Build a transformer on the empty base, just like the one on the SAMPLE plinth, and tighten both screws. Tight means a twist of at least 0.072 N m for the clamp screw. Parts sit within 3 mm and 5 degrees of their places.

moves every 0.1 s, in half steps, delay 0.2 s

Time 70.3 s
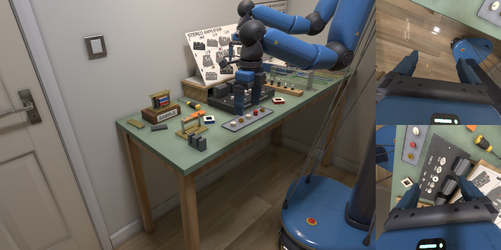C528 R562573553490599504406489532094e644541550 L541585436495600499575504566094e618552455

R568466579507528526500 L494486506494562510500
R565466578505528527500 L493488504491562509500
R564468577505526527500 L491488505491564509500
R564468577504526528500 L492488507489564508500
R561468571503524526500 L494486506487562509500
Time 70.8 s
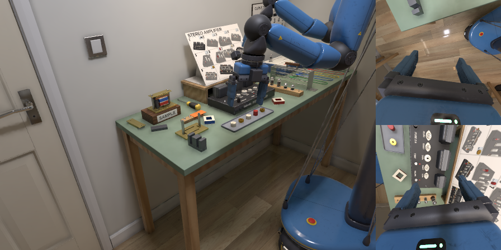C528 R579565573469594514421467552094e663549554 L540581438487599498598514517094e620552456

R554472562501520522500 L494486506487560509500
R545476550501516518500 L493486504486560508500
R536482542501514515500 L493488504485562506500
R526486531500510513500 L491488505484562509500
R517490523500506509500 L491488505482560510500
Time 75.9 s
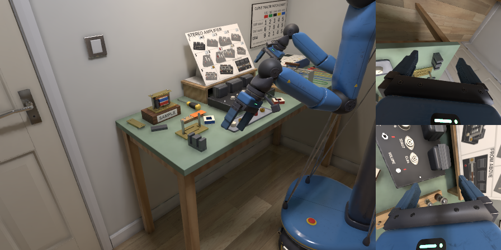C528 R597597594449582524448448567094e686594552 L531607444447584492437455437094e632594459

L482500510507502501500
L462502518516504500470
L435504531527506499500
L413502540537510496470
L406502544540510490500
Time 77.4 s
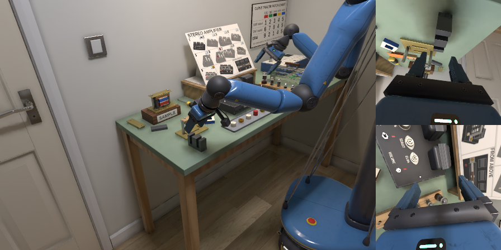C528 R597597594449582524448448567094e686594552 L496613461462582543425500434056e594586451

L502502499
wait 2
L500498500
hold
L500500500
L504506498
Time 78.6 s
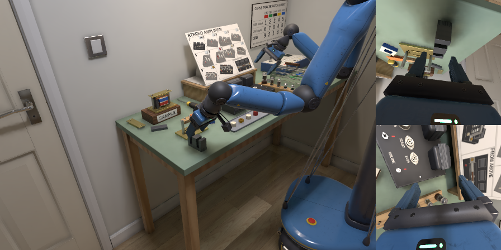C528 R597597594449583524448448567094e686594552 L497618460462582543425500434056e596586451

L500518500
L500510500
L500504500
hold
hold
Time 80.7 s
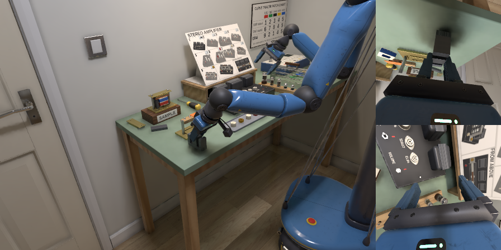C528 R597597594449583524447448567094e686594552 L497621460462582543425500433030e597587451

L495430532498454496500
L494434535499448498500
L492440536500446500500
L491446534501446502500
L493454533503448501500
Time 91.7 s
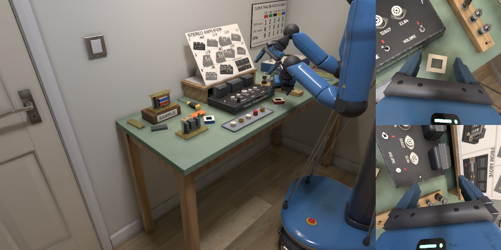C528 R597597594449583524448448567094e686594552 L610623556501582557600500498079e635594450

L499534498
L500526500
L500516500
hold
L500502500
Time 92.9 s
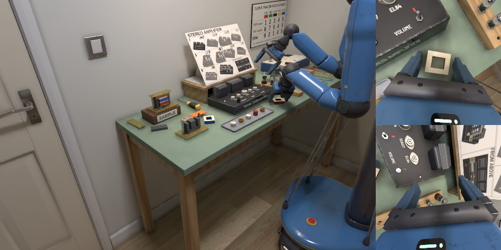C528 R597597594449583524448448567094e686594552 L610631556501582557600500498068e636594448

L500498500500500500490
L500498500500500500490
L500500500500500500490
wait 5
L502488499
L499474498498502501500
L489462492499510510500
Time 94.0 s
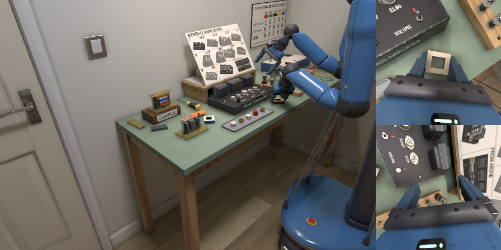C528 R597597594449583524448448567094e686594552 L610631556501582557600500498053e636594448

L477456483498520522500
L465466473494528531500
L458476468492534536500
L457480466491538539500
L456482465490538540500
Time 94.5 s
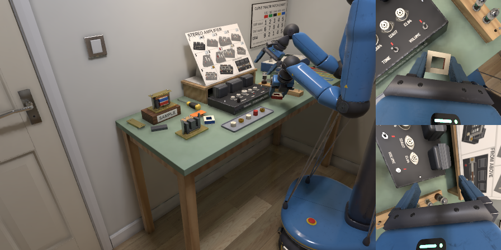C528 R597597594449583524448448567094e686594552 L605622552497583555598515484053e636594448

L456482465487538539500
L457480466487538539500
L457480466486538537500
L454482466483538536500
L454482466481540537500
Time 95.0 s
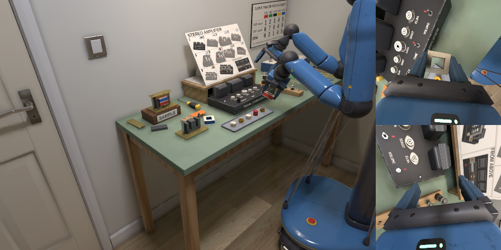C528 R597597594449583524448448567094e686594552 L592616542483586549570545444053e639593447

L456480465481540536500
L457480466480540534500
L455482467480538534500
L452484467479538532500
L452484467476540531500
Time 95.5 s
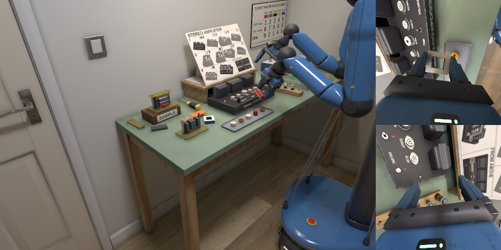C528 R597597594449583524448448567094e686594552 L580612533473586542531549419053e639593449

L453486468473540530500
L452488469471540527500
L452488469470540525500
L450488470470540525500
L450490470467540523500
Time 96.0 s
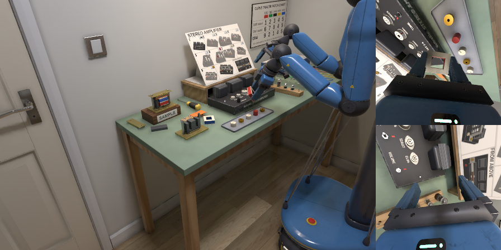C528 R597597594449582524448448567094e686594552 L566608523463587533480527406053e637594454

L449492469466540521500
L450494470467540518500
L448494471467540518500
L446494472465540515500
L446496472464540513500
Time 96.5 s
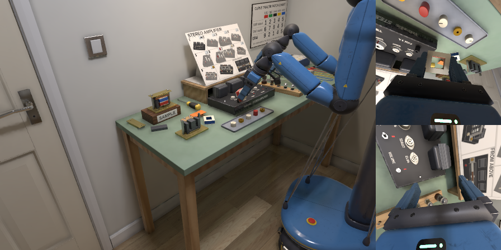C528 R597597594449583524448448567094e686594552 L551606514456587522442492419053e631594459

L447498474463540511500
L446498475462540509500
L446498475461540508500
L446500475460540506500
L446502477461540503500
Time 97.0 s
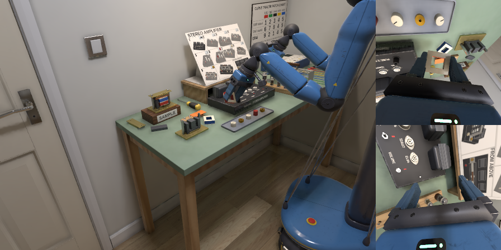C528 R597597594449583524448448567094e686594552 L538605508454588510421464451053e623594464

L446502475462538500500
L444502476461538499500
L445502478460538497500
L445502478461538496500
L445504478460540494500
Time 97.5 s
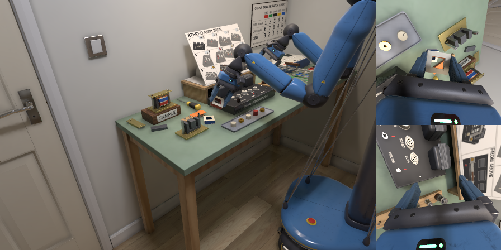C528 R597597594449582524448448567094e686594552 L522606500454588494411454500053e612591470

L445502478459540492500
L445502478461538491500
L445502478463536490500
L447502478462536489500
L453502480467534489500
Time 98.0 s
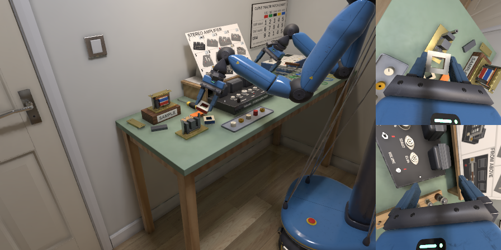C528 R597597594449583524448448567094e686594552 L505608493455586476419473553053e597586475

L458504482471528488500
L470508487477520492500
L482512492485514494500
L492512498
L497508499
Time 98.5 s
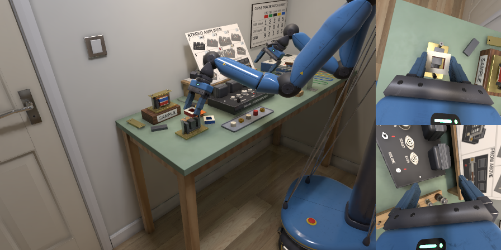C528 R597597594449583524448448567094e686594552 L493610488456582464435499576053e590582478

L500508500
L503508501
L503508501
L500506500
L500504500
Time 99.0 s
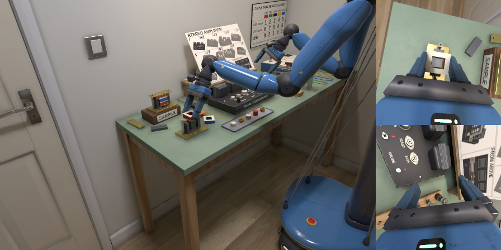C528 R597597594449583524448448567094e686594552 L492613488456582464436500577053e590582478

hold
hold
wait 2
L502500499502500499500
L501502497506500499500
L499504498508502498500
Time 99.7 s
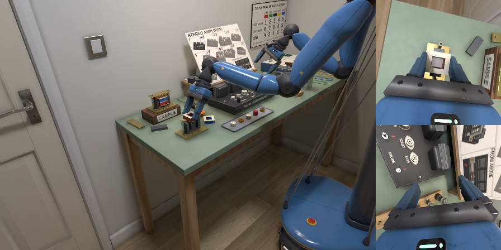C528 R597597594449583524448448567094e686594552 L492614488456582464436500577053e590582477

L499502498508502498500
L502502499506500499500
L502502499
L499502498
hold
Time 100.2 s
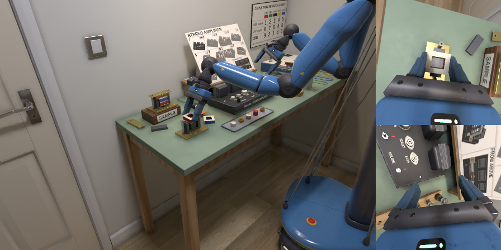C528 R597597594449583524448448567094e686594552 L492615488457585469437496577053e590582476

L497498499
L500500500
L500500500
L499500503497500499500
L499500503496500500500
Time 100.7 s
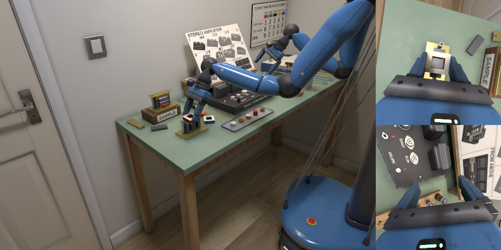C528 R597597594449583524448448567094e686594552 L492616488457585469437496577053e590582476

L499500503492500502500
L501502502492500502500
L500502500495500503500
L502506499496500502500
L502508499
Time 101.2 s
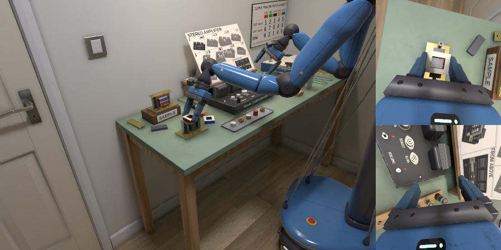C528 R597597594449583524448448567094e686594552 L492616488457583465437500577053e590582477

L500510500
L500510500
L502508499
L502508499
L500510500
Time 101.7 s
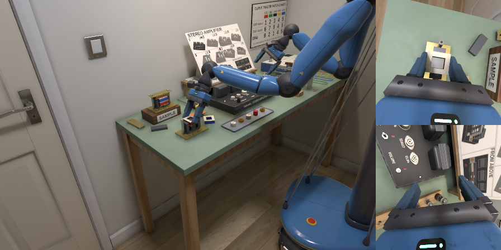C528 R597597594449583524448448567094e686594552 L492619488456582464437500577053e590582477

L500510500
L501510502
L502510499
L502510499
L502510499
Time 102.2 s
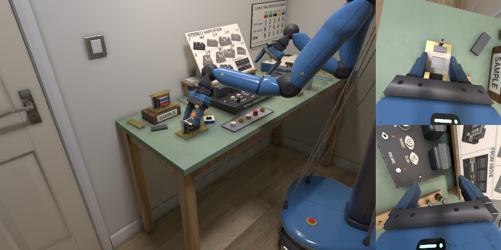C528 R597597594449583524448448567094e686594552 L492622488456582464437500577053e591582477

L500508500
L500508500
hold
L500502500
hold
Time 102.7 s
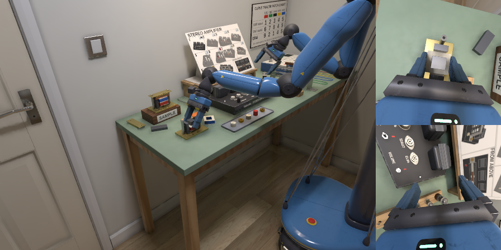C528 R597597594449583524448448567094e686594552 L492625488456582464437500577053e591582477

hold
L500500500500500500515
hold
hold
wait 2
L502500499
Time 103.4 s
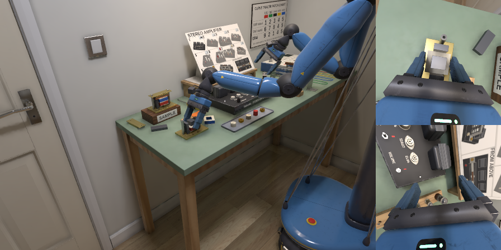C528 R597597594449583524448448567094e686594552 L492625488456582463437500577067e591582477

hold
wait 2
L500486500
L500468500
L500450500
L506440506500504500507
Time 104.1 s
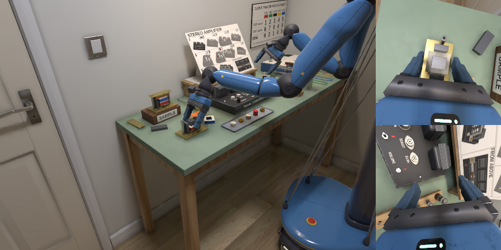C528 R597597594449583524448448567094e686594552 L492623488456582463437500577068e591582477

L525456530503524501500
L547482557504544500512
L561502571502556499500
L563510575498558501500
L559516568498554501500
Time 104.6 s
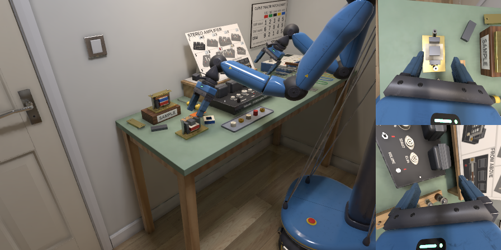C528 R597597594449583524448448567094e686594552 L501613499447583479462499592080e600587475

L549520557498544501500
L532524537498528501500
L517526518500516500500
L507522508
L501516502
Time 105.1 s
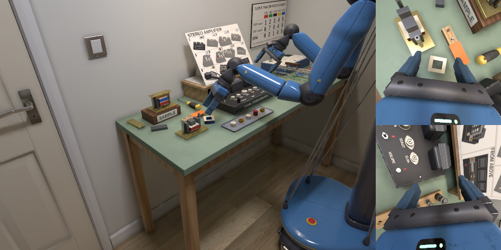C528 R597597594449583524448448567094e686594552 L512619512443582497496500600080e611591472

L500512500
L502508499
L502504499
hold
hold
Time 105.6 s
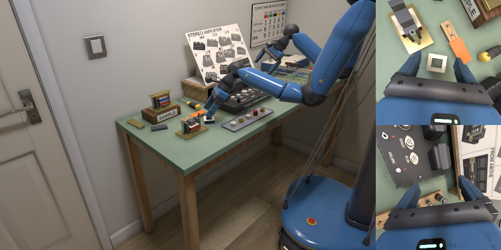C528 R597597594449583524448448567094e686594552 L512622512443582498496500600080e612591471

hold
L500510500
L500522500
L500532500
L500534500
L500526500
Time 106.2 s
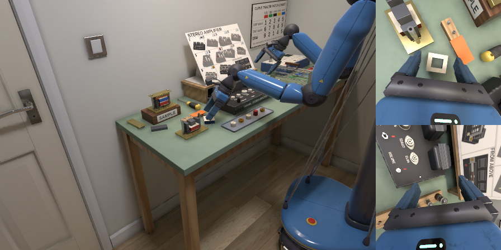C528 R597597594449583524448448567094e686594552 L512627512443582498496500600080e613591471

L501516502
hold
L500502500
L500500500500500500460
L500500500500500500460
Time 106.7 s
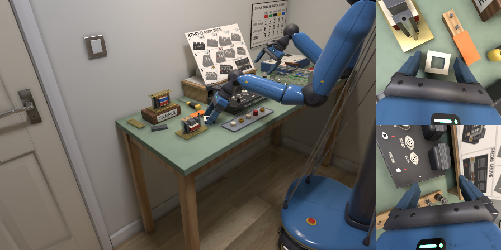C528 R597597594449583524448448567094e686594552 L512631512443582498496500600080e613592471

L500498500500500500460
L500498500500500500460
L500498500500500500460
L500500500500500500490
L500500500500500500490
L502500499500500500490
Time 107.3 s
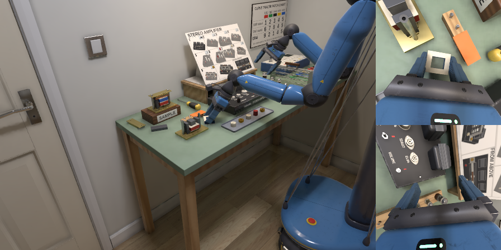C528 R597597594449583524448448567094e686594552 L513631512443582498496500600053e613592471

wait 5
L500486500
L500472500
L498454501
L497440499
L493432492500494500500
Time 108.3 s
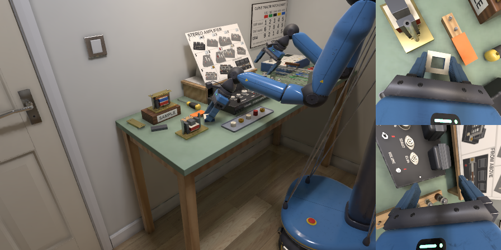C528 R597597594449583524448448567094e686594552 L513627512443582498497500600053e613591471

L485430481500486500500
L469432464502474499500
L455440450502460499500
L443460437502450499500
L442482434500446500500
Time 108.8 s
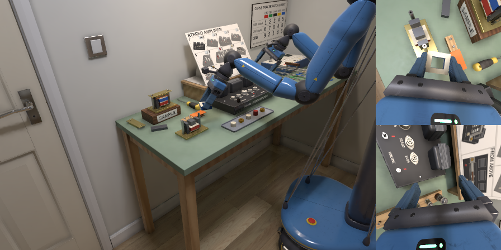C528 R597597594449582524448448567094e686594552 L506607505445582488477499597053e603588475

L448504437498450501500
L457518446496458502500
L471524463498472501500
L485522481498484501500
L494516494
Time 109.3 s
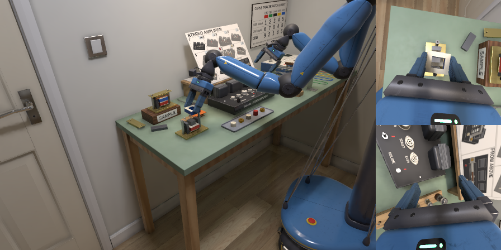C528 R597597594449583524448448567094e686594552 L493609489455582466439500579053e590582478

L499512498
L502510499500500500500
L503510501
L501508502
L500506500
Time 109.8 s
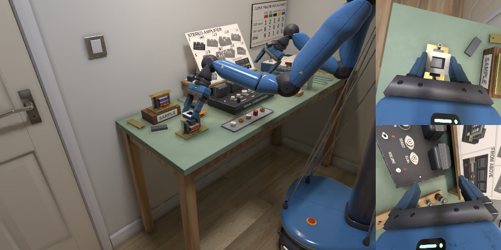C528 R597597594449583524448448567094e686594552 L492613488456582464437500577053e590582478

hold
L502502499
hold
hold
hold
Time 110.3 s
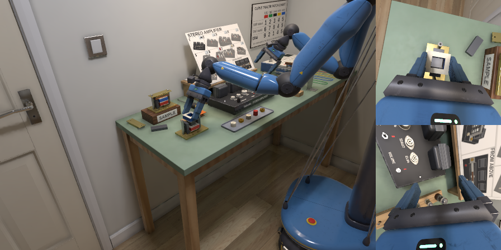C528 R597597594449583524448448567094e686594552 L492614488456582464437500577053e590582478

L500498500498500501500
L498500501494500501500
L498502501490500503500
L498502501490500503500
L500502500
L500500500498500501500
L502502499
